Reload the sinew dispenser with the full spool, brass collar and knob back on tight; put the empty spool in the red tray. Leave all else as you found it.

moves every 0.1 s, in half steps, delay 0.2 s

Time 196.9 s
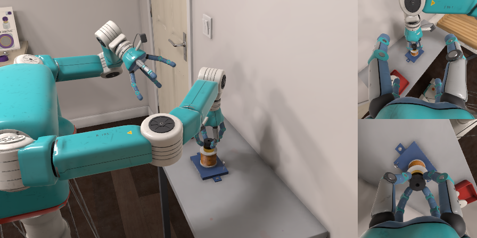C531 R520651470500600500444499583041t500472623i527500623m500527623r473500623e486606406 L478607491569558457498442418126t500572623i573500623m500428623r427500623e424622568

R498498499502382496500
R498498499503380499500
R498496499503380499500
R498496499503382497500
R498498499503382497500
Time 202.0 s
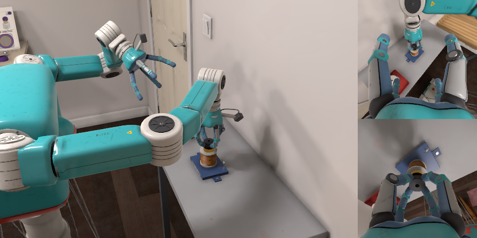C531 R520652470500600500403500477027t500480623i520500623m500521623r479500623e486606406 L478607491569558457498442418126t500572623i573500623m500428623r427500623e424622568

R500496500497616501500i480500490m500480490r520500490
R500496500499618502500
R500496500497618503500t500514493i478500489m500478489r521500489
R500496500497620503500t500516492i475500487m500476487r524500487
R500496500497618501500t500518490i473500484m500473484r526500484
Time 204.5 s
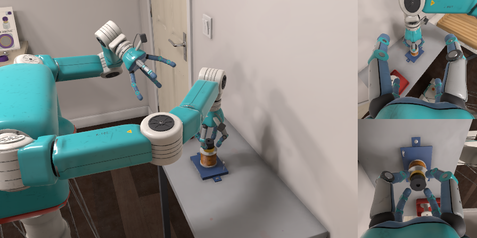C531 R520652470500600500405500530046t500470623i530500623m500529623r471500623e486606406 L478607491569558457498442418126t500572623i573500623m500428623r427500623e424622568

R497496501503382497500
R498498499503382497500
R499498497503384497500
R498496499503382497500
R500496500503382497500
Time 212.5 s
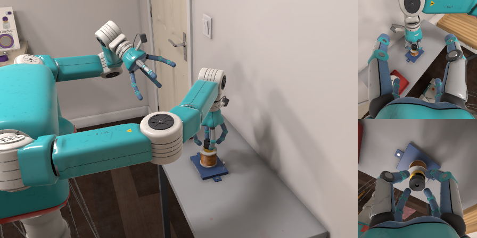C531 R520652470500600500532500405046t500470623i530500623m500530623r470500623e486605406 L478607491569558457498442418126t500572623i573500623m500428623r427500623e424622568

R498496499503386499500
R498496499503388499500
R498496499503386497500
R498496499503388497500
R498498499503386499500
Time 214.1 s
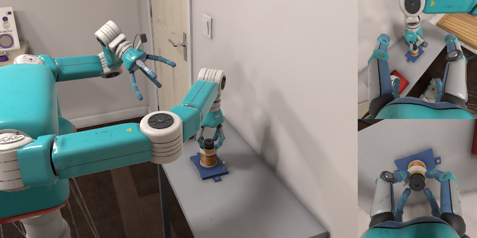C531 R520652470500600500571500570043t500472623i528500623m500528623r472500623e486605406 L478607491569558457498442418126t500572623i573500623m500428623r427500623e424622568

R498496499500506500500t500505500i495500500m500495500r505500500
R498498499500506500500t500505500i495500500m500495500r505500500
R498498499500514500500t500500499i495500500m500495500r505500500
R500498500500550500500t500506498i493500497m500492497r507500497
R500498500499590502500t500517492i478500488m500477488r523500488
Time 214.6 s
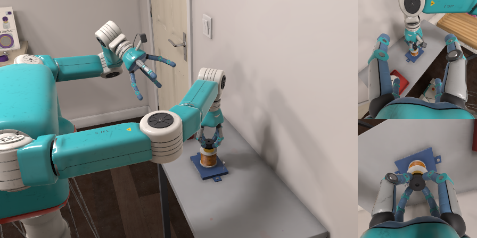C531 R520652470500600500576500565031t500478624i523500623m500522624r478500624e486604406 L478607491569558457498442418126t500572623i573500623m500428623r427500623e424622568

R498498499497606501500t500527484i466500476m500466476r534500476
R498496499497608501500t500529482i463500473m500464473r537500473
R498496499497608501500i464500474e499508497
R498496499497608501500t500527483i465500475
R500494500497608501500
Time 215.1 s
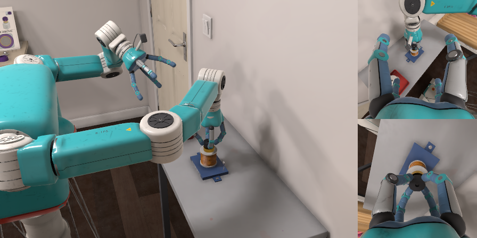C531 R520652470500600500599500484027t500480623i520500622m500520622r480500622e486605406 L478607491569558457498442418126t500572623i573500623m500428623r427500623e424622568

R498494499497610501500
R498496499497610501500
R500496500497610501500
R500494500497610501500
R500494500497608501500
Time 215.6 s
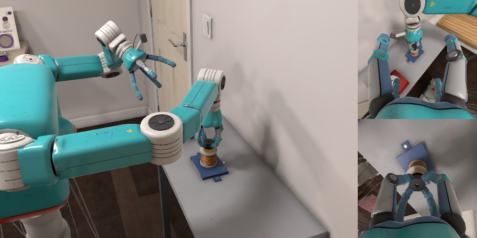C531 R520652470500600500537500407027t500480622i520500622m500520622r480500622e486605406 L478607491569558457498442418126t500572623i573500623m500428623r427500623e424622568

R500494500499610502500
R500494500499604502500
R500496500497572501500
R500494500498540499500
R500494500500526500500
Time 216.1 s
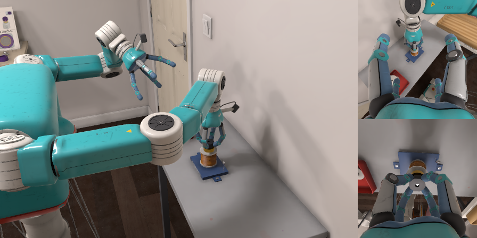C531 R520652470500600500444500417026t500480622i520500622m500520622r480500622e486605406 L478607491569558457498442418126t500572623i573500623m500428623r427500623e424622568

R500494500500522500500
R500494500500522500500
R500494500499524502500
R500494500499540502500
R500494500499556502500e498506499
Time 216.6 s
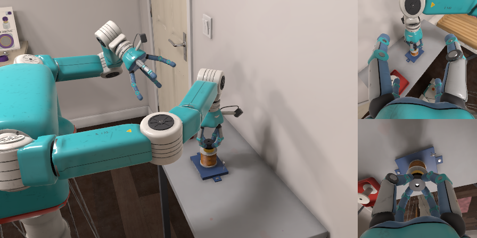C531 R520652470501600500427500431026t500480622i520500622m500520622r480500622e486605406 L478607491569558457498442418126t500572623i573500623m500428623r427500623e424622568

R500494500500564500500
R500494500500562500500
R500494500499548502500
R500494500499532502500
R500494500500524500500
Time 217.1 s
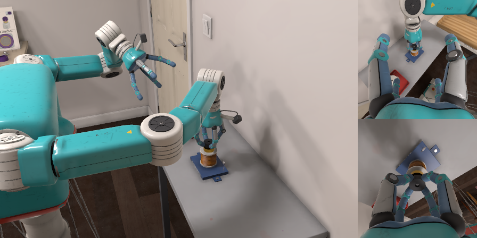C531 R520652470501600500403501478027t500480622i520500622m500520622r480500622e486606406 L478607491569558457498442418126t500572623i573500623m500428623r427500623e424622568

R500494500500524500500
R498498499500494500500
hold
hold
hold
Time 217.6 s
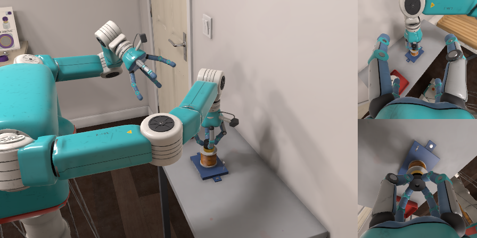C531 R520652470501600499401501486026t500480622i520500622m500520622r480500622e486606406 L478607491569558457498442418126t500572623i573500623m500428623r427500623e424622568

hold
R498496499t500517492i477500488m500476487r524500487
R498494499t500503499i495500499m500495499r505500499
Rt500499500i501500500m500501500r499500500
R498490499t500498500i502500500m500502500r498500500
R498474499t500497499i503500499m500503499r497500499
R501454498503500497500t500494499i506500499m500506499r494500499
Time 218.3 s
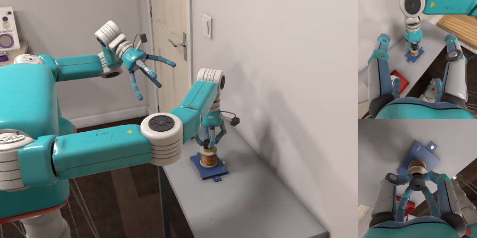C531 R520652470501600499401500487030t500478623i522500623m500521623r478500623e486606406 L478607491569558457498442418126t500572623i573500623m500428623r427500623e424622568

R505436489514500482500t500485500i515500500m500516500r485500500
R512430472525500467500t500478501i522500501m500523500r478500500
R531448439533500460500t500473501i528500501m500527500r473500500
R549472412539502456500t500472500i529500500m500529500r471500500
R559488399540502454500t500472500i530500500m500529500r470500500
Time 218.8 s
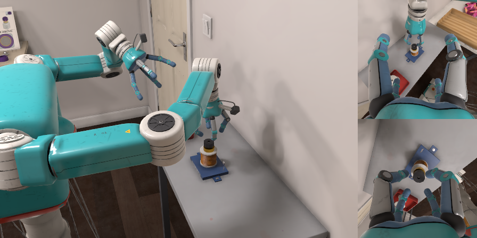C531 R523638466518598513403519488065t500460623i538500623m500538623r462500623e488601388 L478607491569558457498442418126t500572623i573500623m500428623r427500623e424622568

R560496397537500455500t500481500i522500500m500522500r478500500
R559498399534500456500
R557498405533500460500t500496499
R546498424527500468500t500499500
R530498450519500476500
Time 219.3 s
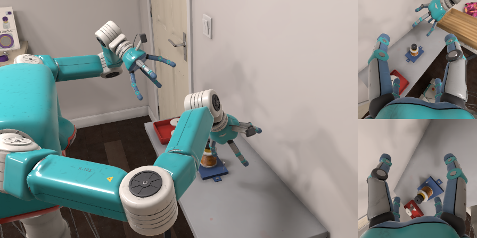C531 R540636440555572543420560502126t500428624i573500623m500573623r427500623e478609349 L478607491569558457498442418126t500572623i573500623m500428623r427500623e424622568

R515496476510500487500
hold
hold
hold
hold
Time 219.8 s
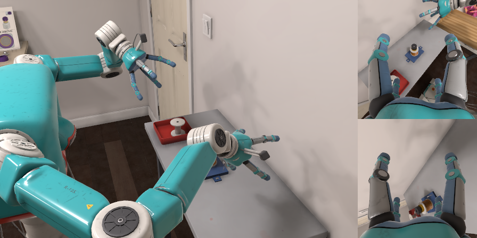C531 R546636430564557551430570509126t500427624i573500624m500573623r427500623e474611341 L478607491569558457498442418126t500572623i573500623m500428623r427500623e424622568

hold
hold
hold
hold
hold
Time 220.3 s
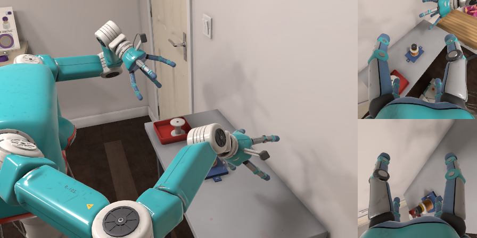C531 R546636430564558551429570509126t500427624i573500624m500573623r427500623e474611342 L478607491569558457498442418126t500572623i573500623m500428623r427500623e424622568

hold
hold
hold
hold
hold
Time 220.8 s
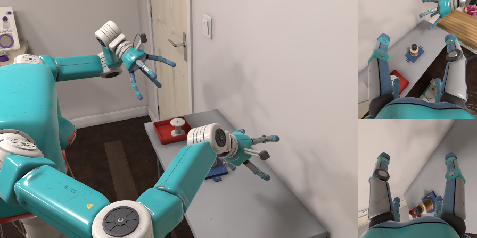C531 R546636430564558551429570509126t500427624i573500624m500573623r427500623e474611342 L478607491569558457498442418126t500572623i573500623m500428623r427500623e424622568

done
